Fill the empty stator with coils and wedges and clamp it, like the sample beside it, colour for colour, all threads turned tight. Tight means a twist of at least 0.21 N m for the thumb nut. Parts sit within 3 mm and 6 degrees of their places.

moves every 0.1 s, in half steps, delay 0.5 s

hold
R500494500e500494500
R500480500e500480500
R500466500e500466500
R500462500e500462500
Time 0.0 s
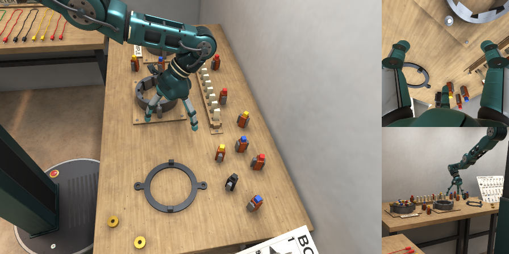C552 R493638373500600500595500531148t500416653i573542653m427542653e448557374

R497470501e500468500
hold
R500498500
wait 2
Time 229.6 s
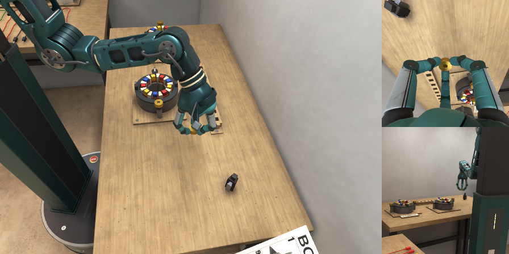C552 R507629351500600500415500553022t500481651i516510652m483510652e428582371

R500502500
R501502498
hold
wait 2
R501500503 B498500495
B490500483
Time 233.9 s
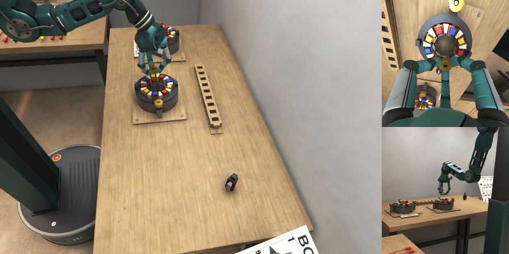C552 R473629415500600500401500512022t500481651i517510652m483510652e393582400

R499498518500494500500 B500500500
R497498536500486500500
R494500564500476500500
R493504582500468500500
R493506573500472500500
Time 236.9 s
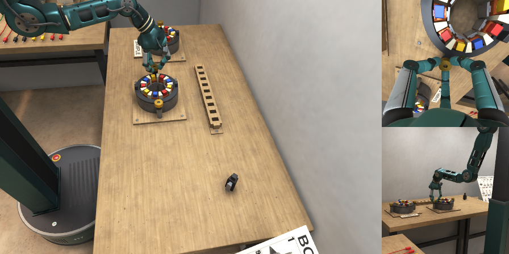C552 R471642434501600500400501505022t500481651i517510652m483510651e395581405

R501502498499616502500
R501502498499616502500
R501502498500614500500
R501502498500614500500t500514493m520489488
R501502498502616501500
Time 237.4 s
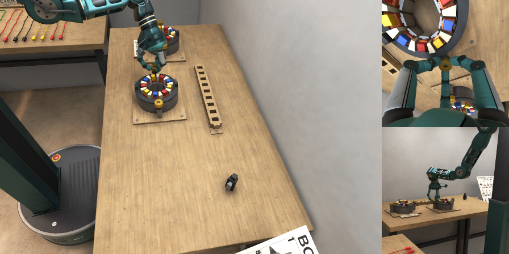C552 R471642434500600499440501580022t500481651i517510652m483510651e403577413

R501502498502616501500
R501502498502616501500
R501502498502616501500
R502502497502616501500
R502502497502612501500
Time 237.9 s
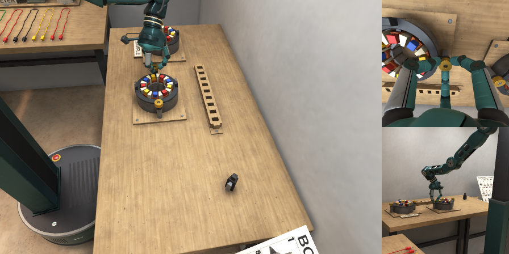C552 R471642434500600500548500588022t500481651i517510652m483510651e426560422

R501502498502608501500
R501504498503610499500
R502504497501614498500
R500502496501616498500
R499504497501616498500
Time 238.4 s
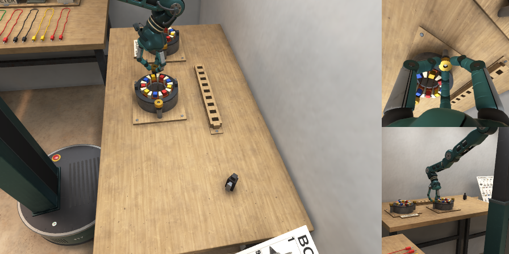C552 R471642434499600500600501504022t500481651i517510652m484510651e434554415

R499504497503616499500
R499502497503618499500
R499504497501618498500
R499504497499616497500
R499502497499614497500
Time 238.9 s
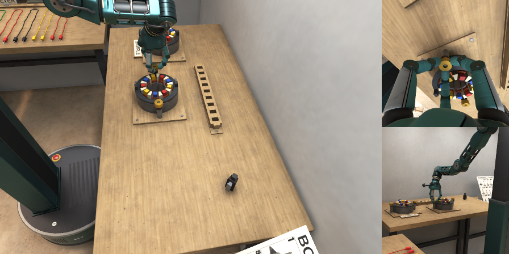C552 R471642434500600500556500417022t500481651i517510652m483510651e419570405

R499504497501612498500t500514493i483490490m519490489
R500504500502596497500t500507497i492495496m509495496
R500502500500574496500t500499500i500500501m500500501
R500498500499544497500i501501500m499500500
R500496500t500498500i501501500m499501500
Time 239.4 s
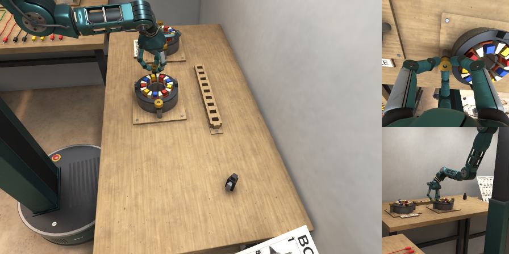C552 R471642434500600499457499410022t500480651i516509652m483510651e400580401

R501494498501504498500t500498499i502501499m498501499
R501494498501502498500
Rt500499500
Rt500501500
R502500501t500500501i502501501
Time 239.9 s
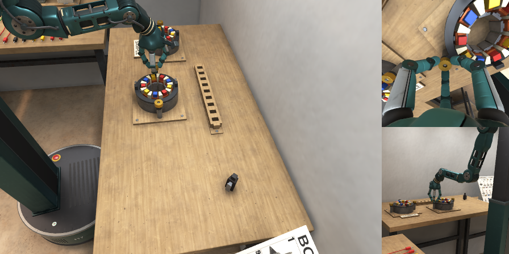C552 R471642434501600500416500446026t500478652i518511652m482511652e394582402

R502500501499482502500m499500501
R502500501499460502500
R502500501499432502500t500499500m499501501
R500500500499408502500
R501500498499392502500t500498501
